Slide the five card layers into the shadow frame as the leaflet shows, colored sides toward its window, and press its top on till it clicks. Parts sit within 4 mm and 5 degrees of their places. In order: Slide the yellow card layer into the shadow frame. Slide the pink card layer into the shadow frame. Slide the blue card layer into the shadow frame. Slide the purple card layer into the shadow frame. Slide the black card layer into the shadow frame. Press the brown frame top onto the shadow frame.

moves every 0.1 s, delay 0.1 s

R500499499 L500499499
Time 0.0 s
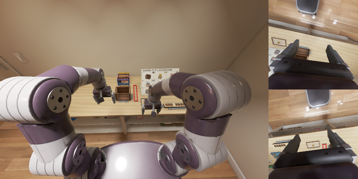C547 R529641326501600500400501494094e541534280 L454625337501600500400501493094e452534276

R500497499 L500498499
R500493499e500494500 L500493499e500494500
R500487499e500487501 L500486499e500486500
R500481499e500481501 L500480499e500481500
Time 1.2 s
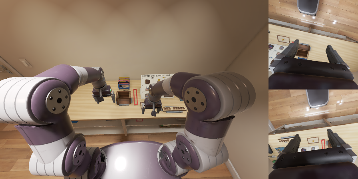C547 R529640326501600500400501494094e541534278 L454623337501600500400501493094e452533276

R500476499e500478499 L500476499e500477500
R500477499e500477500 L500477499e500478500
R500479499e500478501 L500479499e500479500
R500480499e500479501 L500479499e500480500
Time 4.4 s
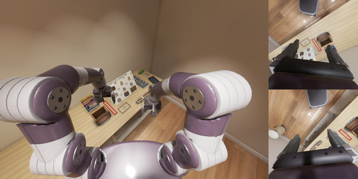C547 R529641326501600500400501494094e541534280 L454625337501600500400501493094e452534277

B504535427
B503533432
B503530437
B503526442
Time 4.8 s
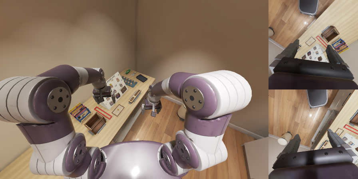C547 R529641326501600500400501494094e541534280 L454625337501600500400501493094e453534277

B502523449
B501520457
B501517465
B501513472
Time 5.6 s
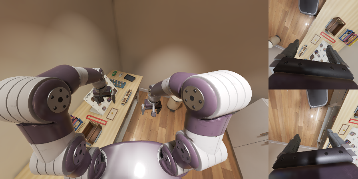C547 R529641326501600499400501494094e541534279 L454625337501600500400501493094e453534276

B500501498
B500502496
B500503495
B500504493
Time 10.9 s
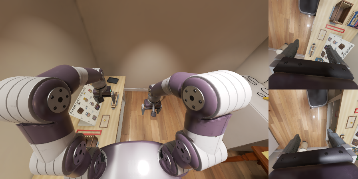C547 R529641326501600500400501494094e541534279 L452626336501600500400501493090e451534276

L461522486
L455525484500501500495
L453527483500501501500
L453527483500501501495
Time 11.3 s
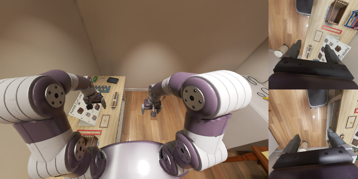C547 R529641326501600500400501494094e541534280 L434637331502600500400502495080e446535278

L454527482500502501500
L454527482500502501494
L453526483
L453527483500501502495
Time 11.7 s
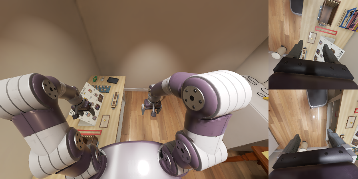C547 R529641326500600500400500494094e541534280 L414649324502600500400502497069e436539283

L453527483
L453527483500501502495
L453526483
L453526482500502501495
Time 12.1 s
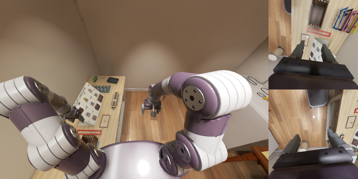C547 R529641326501600500400500494094e541534279 L394661317502600500400502498059e422546287

L453527482
L453527483500501502495
L454527483500501502500
L454526483500501502494
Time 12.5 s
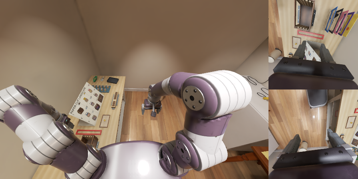C547 R529641326501600500400501494094e541534280 L374673310502600500400502500049e406557288

L453526483499501502500
L453526483499501501495
L454526483500502501500
L454527483500502502495
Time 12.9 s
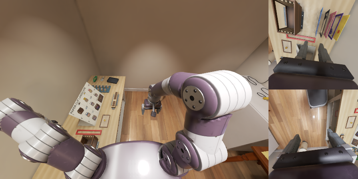C547 R529641326501600500400501494094e542534279 L353684303502600500400502503038e391571285

L454527483
L454526483500501502495
L453526483
L454526483500501501496
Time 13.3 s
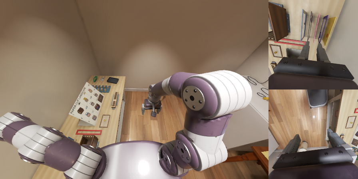C547 R529641326501600500400501494094e542534280 L333696297501600500400501504028e380590281

L459523485
L467519488500501502500
L481511492
hold
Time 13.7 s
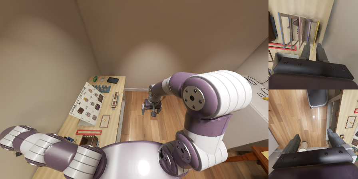C547 R530641326501600500400501494094e542534280 L320705292501600500400501506024e376609277

hold
hold
hold
hold
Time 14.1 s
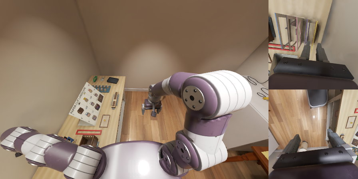C547 R529641326501600500400501494094e542534280 L319705292500600500400500506024e375609277

hold
L501498499
hold
hold
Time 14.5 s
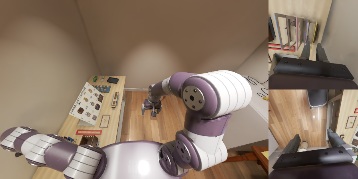C547 R529641326501600500400501494094e542534280 L319704292500600500400500506024e375608277

hold
hold
L500507499
L499515499500499500500
L499520499
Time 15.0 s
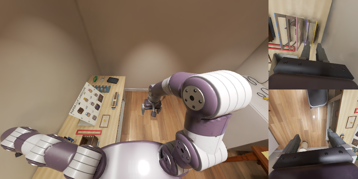C547 R529641326501600500400501494094e542534280 L319707292500600500400500505024e375613277

L499521500
L500519500
L501514500
L501506499
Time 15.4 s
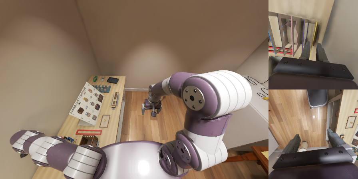C547 R529641326501600500400501494094e542534280 L318716292500600500400501505024e376623277

hold
L501499499
hold
L501499500500499500476
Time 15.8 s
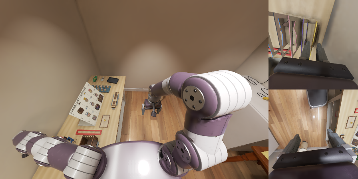C547 R529641326501600500400501494094e542534280 L318717292500600500400500505024e376624277

hold
L502499499
hold
L502497499
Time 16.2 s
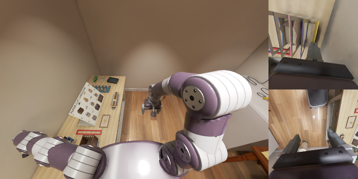C547 R529641326501600500400501494094e542534280 L318717292500600500400500504001e376624277

L501487499
L501476499
L501463499
L502455499
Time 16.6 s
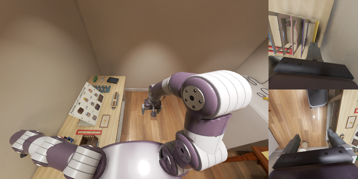C547 R529641326501600500400501494094e542534280 L318710292500600500400500504001e375613277

L503449499
L507449499
L519455500
L533466499
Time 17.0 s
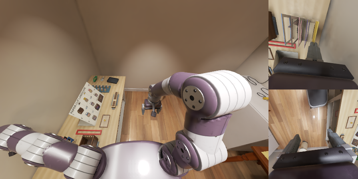C547 R529641326501600499400501494094e542534280 L320690292499600500400499504001e378592277

L544480499
L551492499
L553497499
L553499499501501499500
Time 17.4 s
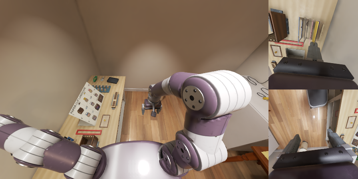C547 R529641326501600499400501494094e542534280 L338683291499600500400499504001e387574277

L553499500
L554499499500500499500
L554499499
Re500501500 L553499499e516483506
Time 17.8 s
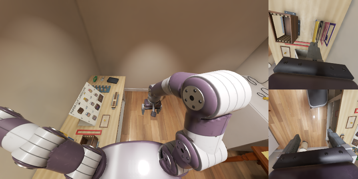C547 R529641326501600500400501494094e542534280 L361683291499600500400499504001e396564279

L553499499
L552500499
L545500499
L536499499
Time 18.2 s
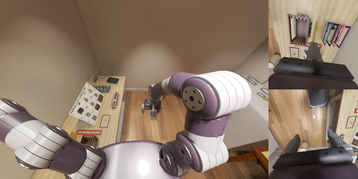C547 R529641326501600500400501494094e541534280 L382683291499600500400499504001e403559282

L521499499
hold
hold
hold
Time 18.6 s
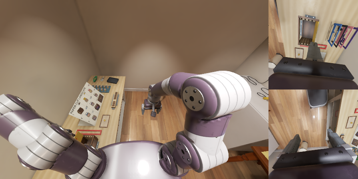C547 R529641326501600500400501494094e541534280 L389683291500600500400500504001e405558282

hold
L501506501500499499500
L501513501499498500500
L501517501499499500500
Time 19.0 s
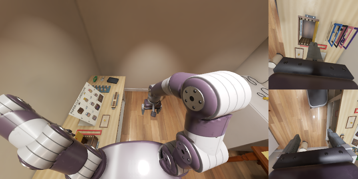C547 R529641326501600500400501494094e541534280 L389685291501600500400501503001e403561284

L500519501
L500525500
L500532499
L500538499
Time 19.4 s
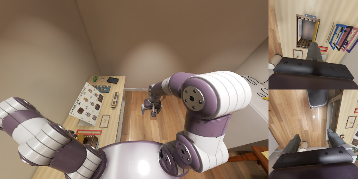C547 R529641326501600500400501494094e541534279 L389696291501600499400501503001e398571287

L501539499500500501500
L501532500
L501522500
L501510499
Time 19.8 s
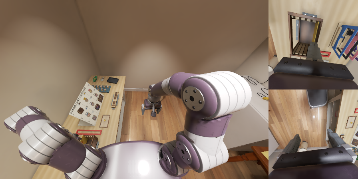C547 R529641326501600500400501494094e542534279 L389711291501600499400501503001e398586287

L501502499
hold
hold
L501499500500500500510
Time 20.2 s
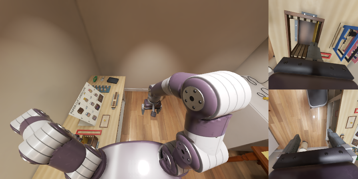C547 R529641326501600500400501494094e541534280 L389713291500600499400500503001e398586287

L501499500500500500508
hold
hold
L500497499
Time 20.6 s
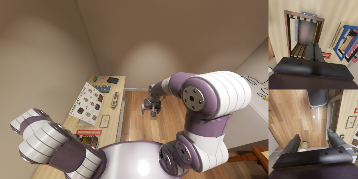C547 R529641326501600500400501494094e541534279 L389713291501600499400501503008e398586287

L497486499
Re500501500 L492477499500500500504e492478500
Re500502500 L476481499e479482500
L459490499500500500508
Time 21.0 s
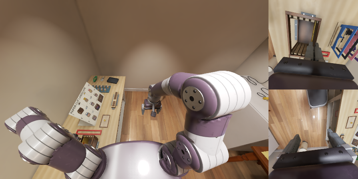C547 R529641326501600499400501494094e541534279 L386707291500600499400500503008e393580287

L449498499
L446500500501501500511
L447501499
L448501499500500501503
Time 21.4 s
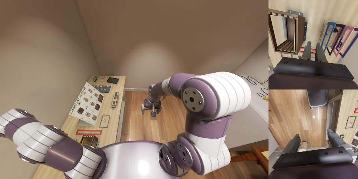C547 R529641326501600500400501494094e542535279 L364706291501600500400501504019e385584282

L449501499
L450502499500500501500
L458510499
L469518499500501502500
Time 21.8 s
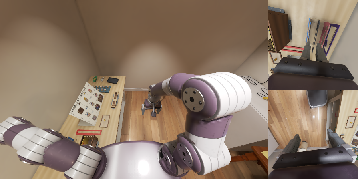C547 R529641326501600500400501494094e542534279 L342708291501600500400501504022e379595279

L484521499
L495520499500500501503
L500512500
hold
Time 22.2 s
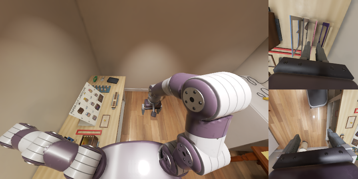C547 R529641326501600500400501494094e542535279 L336717291501600500400501504025e377605279

hold
hold
L501499499
hold
hold
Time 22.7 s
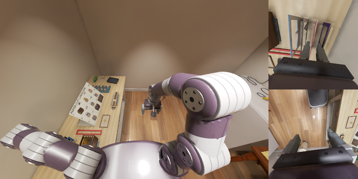C547 R529641326501600500400501494094e542535279 L336717291500600500400500504025e377605279

L501499499500500500475
hold
hold
hold
L501493500
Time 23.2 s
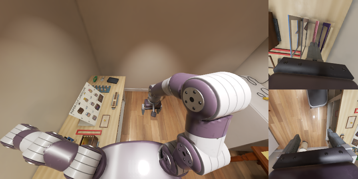C547 R529641326501600500400501494094e542535279 L336717291500600500400500504001e377605279

L501482500
L502470499
L502460499
L502454499
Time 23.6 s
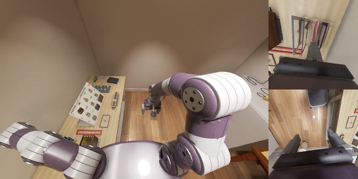C547 R529641326501600500400501494094e542535279 L336708291500600500400500504001e379594279

L502451499500500500500
L511454499
L524460499
L537472500
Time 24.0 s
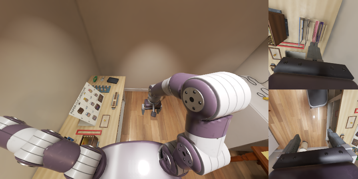C547 R529641326501600499400501494094e542535279 L339689291499600500400499504001e385577278

L546487500
L551497500500499499500
L552500500
L552501500
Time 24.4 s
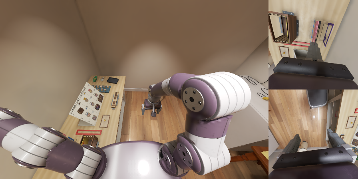C547 R529641326501600499400501494094e541535279 L357684291499600500400499503001e394566279

L552501500
L553501500
L553501500
L548500500
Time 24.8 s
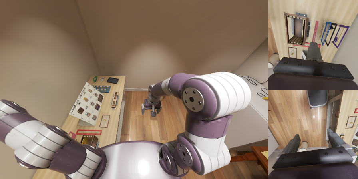C547 R529641326501600500400501494094e542535279 L379685291499600500400499503001e402560282

L540500500500499499500
L528500499
L513500499
hold
